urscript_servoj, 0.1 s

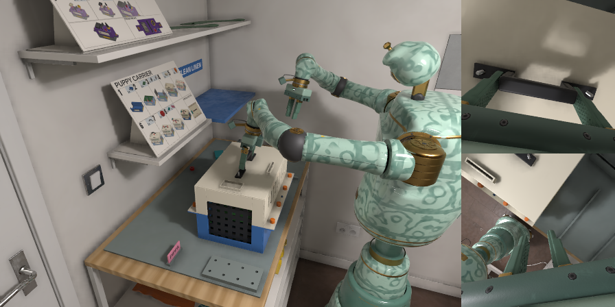R joints 91 44 -61 108 -133 129 148, 444 -182 1277, 16 19 -97, 77 -64 0, 31. L joints 95 11 -90 69 115 -103 92, 565 43 1156, 19 1 -98, 2 -100 0, 108. Torso joints 459. Base. Camera 223 1074 1728, 33 -83 -45, -93 -36 -1
servoj([1.5800, 0.7739, -1.0584, 1.8910, -2.3141, 2.2549, 2.5745]) # right
rq_move(184) # right
servoj([1.6595, 0.1863, -1.5725, 1.1994, 2.0055, -1.8046, 1.5975]) # left
rq_move(5) # left
set_torso([0.459])
set_base([0.000, 0.000, 0.0000])

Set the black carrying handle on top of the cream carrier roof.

servoj([1.6606, 0.1816, -1.5752, 1.1929, 2.0092, -1.8103, 1.5981]) # left
rq_move(0) # left
set_base([0.000, 0.000, -0.0001])
